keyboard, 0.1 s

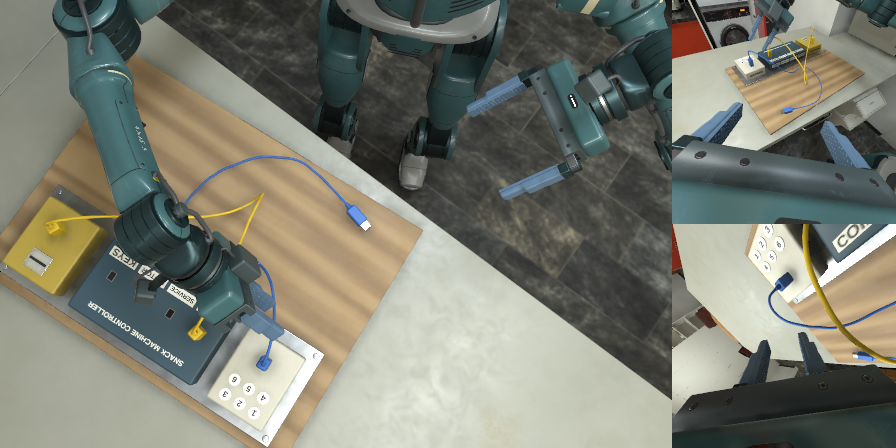R -77 802 28, 52 75 -41, -28 61 74, 40. L 205 741 232, -80 51 -31, -26 17 95, 110. Base. Camera 2016, 1 98 18, 100 -1 0

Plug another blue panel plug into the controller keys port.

R> d10 w18 k7 q7 j4
